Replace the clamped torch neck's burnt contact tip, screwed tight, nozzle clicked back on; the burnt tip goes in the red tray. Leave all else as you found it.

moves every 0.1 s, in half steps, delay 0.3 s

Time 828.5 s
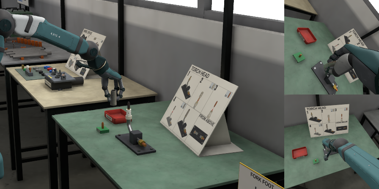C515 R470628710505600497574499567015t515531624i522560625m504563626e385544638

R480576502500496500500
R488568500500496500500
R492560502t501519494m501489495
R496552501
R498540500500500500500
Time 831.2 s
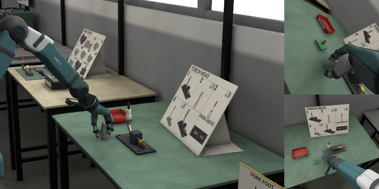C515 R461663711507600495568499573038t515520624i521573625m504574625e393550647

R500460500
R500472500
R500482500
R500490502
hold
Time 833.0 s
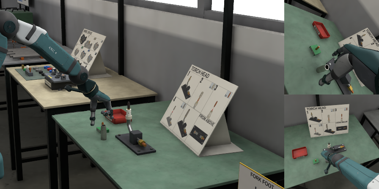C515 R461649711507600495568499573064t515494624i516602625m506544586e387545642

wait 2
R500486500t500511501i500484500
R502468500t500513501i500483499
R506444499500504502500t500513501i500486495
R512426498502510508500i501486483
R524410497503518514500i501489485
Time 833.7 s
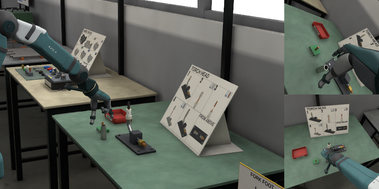C515 R461647711507600495568499573062t515492624i515595625m506544575e386545642

R536406497504528522500t500501497i501491490
R552418496504542530500t501505493i501491498
R564434495505552536500t501511486i501495500
R570458494503556536500t501511484i501495500
R568482492503556534500t500510488i500496500
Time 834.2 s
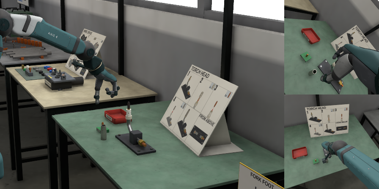C515 R467625710494600498580506560040t515504624i516575608m506544575e383543638

R560506492502552530500t500509495
R551522492501546524500t501508499i500498500
R540534494500534518500t500503500
R528540496500522512500t500501500
R514534497499512506500t500503500
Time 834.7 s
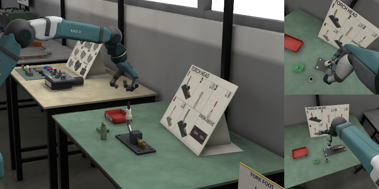C515 R483619709465593512593533515019t516521607i517567608m506544575e399552645

R506522499t500500499i500498499
R502512498t501504498i501495498m500500498
Rt501502499i501498499m500500499
R500500500t501506498i501495498m500500498
Rt500500501i499503501m500500501
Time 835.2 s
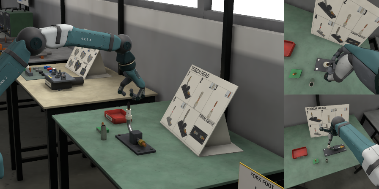C515 R488626709460590517591541501015t516525607i517567608m506544575e408559649

Rt500499501
R500510500500502500500
R500520500
R500528500
R500534498
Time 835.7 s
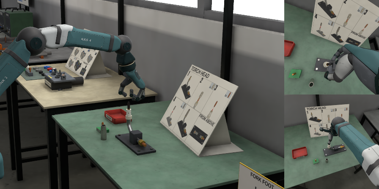C515 R488627709460590517591541501012t517528606i517566607m506544574e407559649

R500528498
R500518500
hold
hold
hold
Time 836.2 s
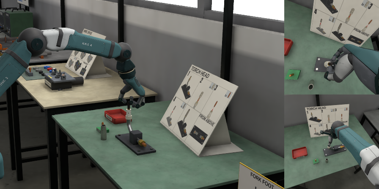C515 R488634709460590517591541501013t517527606i517567608m506544574e408560649

hold
R500500498t500505500i500495500
hold
Ri500495500
Ri500495500
Rt500497500i501495500
Ri501495500
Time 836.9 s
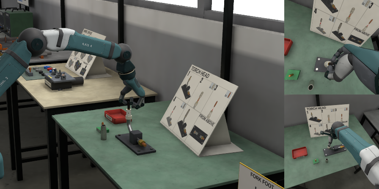C515 R488635709460590517591541501008t517530606i518564608m506544574e408560649

Rt500497500i501495500
Ri500495500
Rt501505498i501495497m500500499
R498502500498496500500t501514494i502489492m500500497
R498500500494476499500t502520490i504483486m500500497
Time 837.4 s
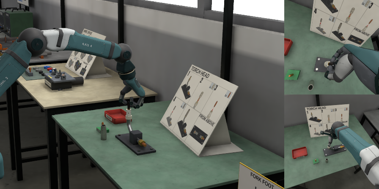C515 R488635709460590517591541501007t517529606i519557608m506544574e408560649

R500498502487454498500t503520489i505480485m500500497
R501500504485444497500t503521488i505478484m500500497
R499500504487442496500t502519490i505480486m500500497
R499500504487442496500t501521488i505478484m500500497
R499500506487444496500t501521487m500500497
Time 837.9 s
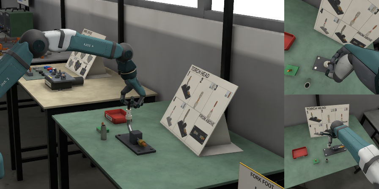C515 R488635708459591509591540510002t518533605i518557608m506544571e410562650

R497500507489444494500m500500497
R497502507490444492500m500500497
R495502505490442492500
R495502505488442492500m500501498
R495502505490442490500
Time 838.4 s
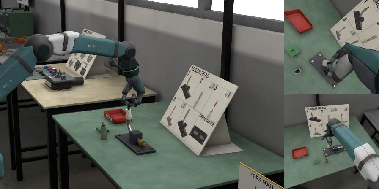C515 R489635708469592475573540555002t520533606i518557609m506544566e412566653

R495502503492446489500
R496502503494466493500
hold
hold
R500500502500500500500
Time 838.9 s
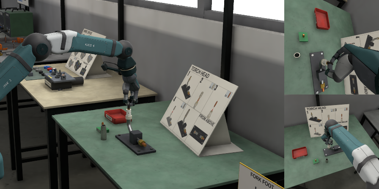C515 R489634708497591458541540582002t519533607i518557609m506545563e410565654

hold
hold
hold
Rt501519488i505481486
Rt500508496i502491495
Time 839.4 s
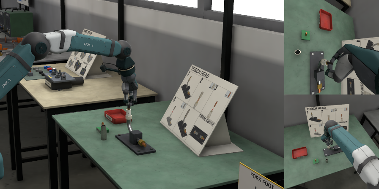C515 R489634708502590457537539584002t519533607i518556609m506545563e410564654

Rt500499500i500501500
Rt500497500i499503500
Rt500495500i499505500
Rt500495499i499508500m500499504
R502500498m500498507
R501500496t499499499i500503499m500498507
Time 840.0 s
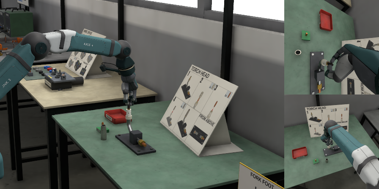C515 R489634709502590457536540584006t518530608i518558609m506545563e410564654

R502500498500502500500t499503499m500500506
R500500498502508500500m500501504
R497500496508518498500m500501503
R497498495519532492500t500501500
R495498495528542486500
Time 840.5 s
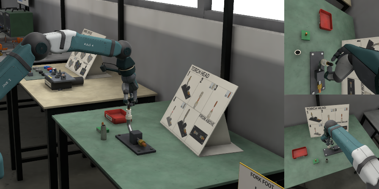C515 R489635709501590457537539584011t517528606i518565608m506543572e410565654

R494496493534548487500
R494496493534548489500
R497498495533540491500
R497498496527532492500
R498498498521522494500
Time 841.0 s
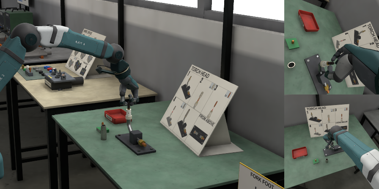C515 R488634708497597476564520574009t517530606i518565608m506543574e403556648

R500500498514514497500
R500500498508508498500
hold
R500500500
hold
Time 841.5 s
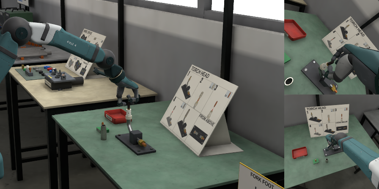C515 R488634708500600499583500556009t517530606i518565608m506543574e397550643

Rt500503500i500496500
Rt500504500i500495500
Rt500504500i500495500
Rt500503500i500499500
Ri500501499
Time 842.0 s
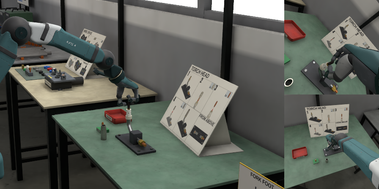C515 R488634708500600500583500555007t517531606i518563608m506543574e397550643

Rt500502500
Rt500498499i500498499
Rt501500499i501495499m500500499
Rt501502498i501493498m500500497
Rt501504498i501493497m500500497
Rt500504498i501493497m500500497
Rt500503499m500500497
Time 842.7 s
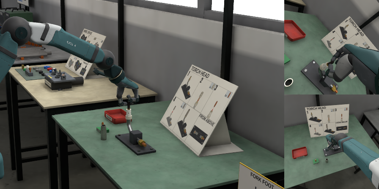C515 R488634708500600500583500555002t518534605i518560608m506543573e397550643

Rm500500497
Rm500500497
Rm500500497
Rm500500497
Rm500500497
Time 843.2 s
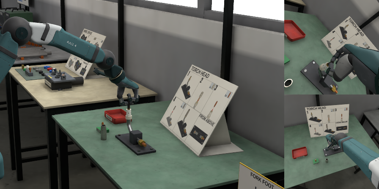C515 R488634708500600500583500555000t518538604i518559608m506544568e397550643

Rm500501498
Rm500501498
hold
hold
hold
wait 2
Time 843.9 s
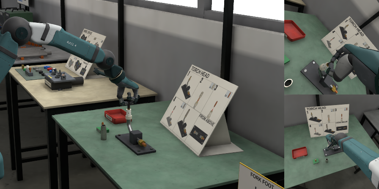C515 R488634708500600500583500555000t518538604i518559608m506545563e397550643

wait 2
Rt501504498i501496498m500500501
Rt500498500i500503500m500500502
Rt500497500i500505500m500500503
hold
Rt501498500m500500502
Rm500500502
Ri499499500
Rt501502499i500496499m500500502
Rt500506498i501492498
Rt500509497i502490497
Rt499508498i502490497
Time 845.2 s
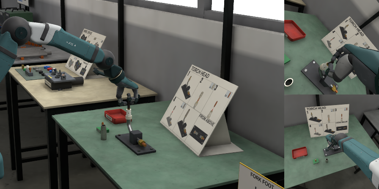C515 R488634708500600500583500555004t519535604i518564608m506545567e397550643

Rt498507498
Rm500500501
Rt498507497
Ri503490495
Rt498508496
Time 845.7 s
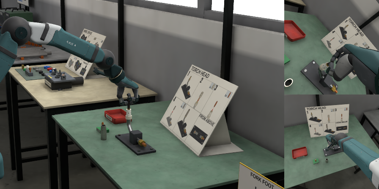C515 R488634708500600500583500555000t518539604i519560608m506545568e397550643

Rt498508496
Rt499509497i500490496
Rt499509497
Rt496501500i502497499
Rt495499500i503500499
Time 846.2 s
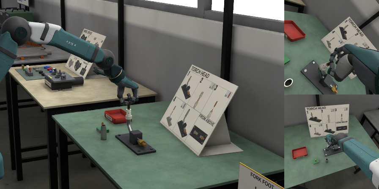C515 R488634708500600500583499555000t514540604i523559609m506544569e397550643

Rt495497500i503502499
Rt498495500i501503500
Rt504495500i496505500
Rt510496500i492505500
Rt511497500i491504500
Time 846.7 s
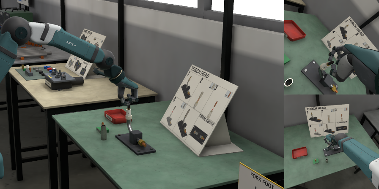C515 R488634708500600500583500555000t509541604i527557608m506544569e397550643

Rt507500499i494500499
Rt503504498i498494498
Rt501508497i501490497
Rt500509497i501490497
Rt498507498i501491497
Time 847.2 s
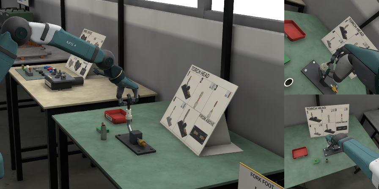C515 R488634708500600500583500555004t518535604i519564608m506544569e397550643

hold
Rt498507497i502491496
Rt498507497i503490496
Rt498508497
Rt498508497i503490496
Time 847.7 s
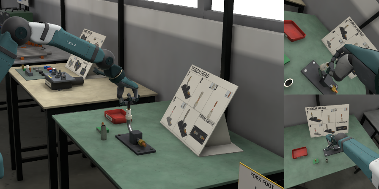C515 R488634708500600500583500555000t518539604i518560608m506544569e397550643

Rt498509496
Ri500489495
hold
Rt496500500i503498499
Rt495498500i504501499
